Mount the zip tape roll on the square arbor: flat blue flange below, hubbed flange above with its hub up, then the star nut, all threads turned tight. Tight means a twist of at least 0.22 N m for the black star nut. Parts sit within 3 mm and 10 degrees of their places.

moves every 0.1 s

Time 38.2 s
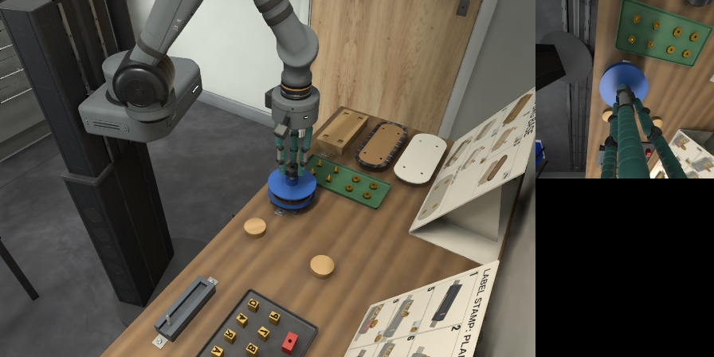C542 R514656437500600500593500537035e477536436

R501502501
R501504501e499504499
R500506501e501505499
R499506500
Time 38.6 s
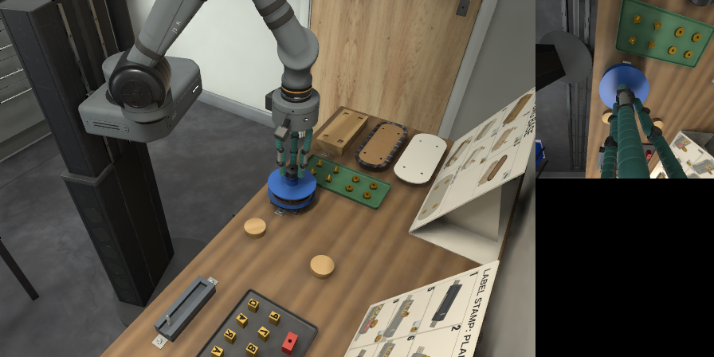C542 R514658438500600500593500537035e478538436

R500505500
R500504500
R500503500
hold
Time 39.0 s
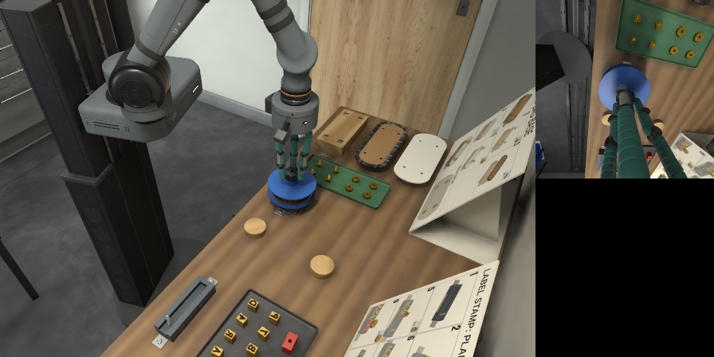C542 R514660438500600500593500537035e478539436

hold
R500501500500521500500
R500501500500543500500
R500501500500551500500
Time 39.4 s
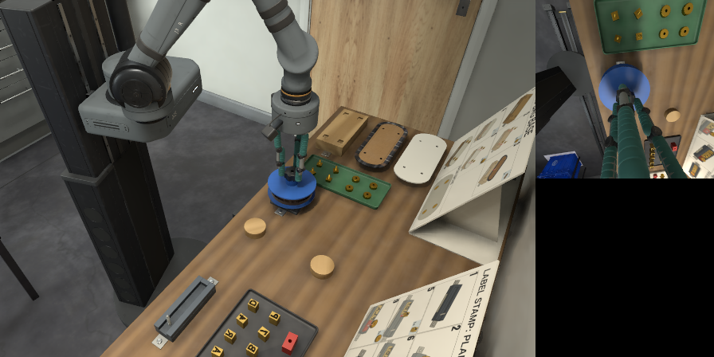C542 R514660438500600500600500496035e479539436

R500501500500551499500
R500501500500551499500
R500501500500552500500
R500501500500552500500
